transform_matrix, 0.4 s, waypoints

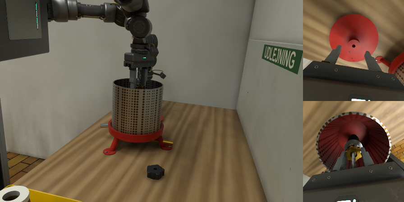R 538 -5 230, 0 0 -100, -63 -77 0, 44. L 554 269 90, 0 0 -100, 4 -100 0, 72. Base. Camera 600 -858 426, -1 96 -28, 100 3 7
right matrix: 0.773 -0.634 0.003 0.538 -0.634 -0.773 -0.003 -0.005 0.004 0.000 -1.000 0.230; gripper: 0.044
left matrix: 0.999 0.042 0.003 0.554 0.042 -0.999 0.004 0.269 0.003 -0.004 -1.000 0.090; gripper: 0.072
base: 0.000 0.000 0.000

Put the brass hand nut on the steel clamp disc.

right matrix: -0.015 -1.000 -0.004 0.538 -1.000 0.015 -0.002 -0.006 0.002 0.004 -1.000 0.229; gripper: 0.034
left matrix: 0.999 0.042 0.002 0.555 0.042 -0.999 0.004 0.268 0.003 -0.004 -1.000 0.090
